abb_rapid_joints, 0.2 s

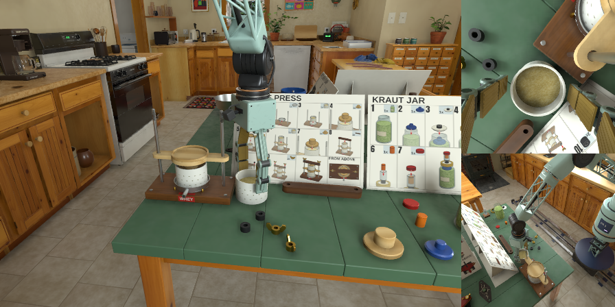R joints 14 57 82 0 41 46, 914 -212 68, 0 0 -100, 87 50 0, 116. Torso joints 144. Base. Camera 132 -280 491, 90 15 -40, 16 -99 -2
MoveAbsJ [13.5,56.7,82.3,0.1,41.3,46.4], vmax, fine, tool0;
g_MoveTo 116.4;
Set_torso [143.6];
Set_base [0.0,0.0,0.0];

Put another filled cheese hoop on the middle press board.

MoveAbsJ [13.5,57.2,82.5,0.1,40.3,46.5], vmax, fine, tool0;
Set_base [0.0,0.2,0.0];
